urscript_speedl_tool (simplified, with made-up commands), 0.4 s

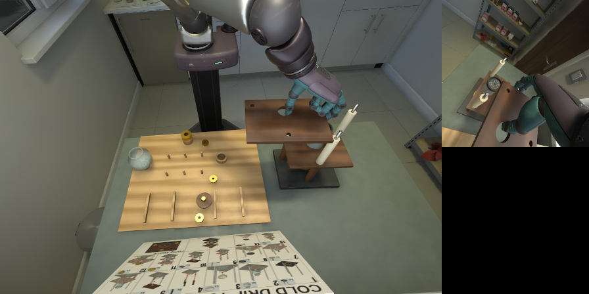R 188 347 338, -1 100 -2, 100 1 -9, 72, tips 15 4 125, 24 90 126, 7 92 125, -10 42 56, -22 42 51. Base. Camera 662, -4 82 58, 100 5 0

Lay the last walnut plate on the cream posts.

speedl(in_tool([0.069, 0.204, -0.056, 0.00, -0.02, -0.05]), a=5)
rq_move(103)
set_thumb([0.000, 0.000, 0.000])
set_index([0.000, 0.000, 0.000])
set_middle([0.000, 0.000, 0.000])
set_ring([0.000, 0.000, 0.000])
set_little([0.000, 0.000, 0.000])
set_base([0.000, 0.000, 0.000])
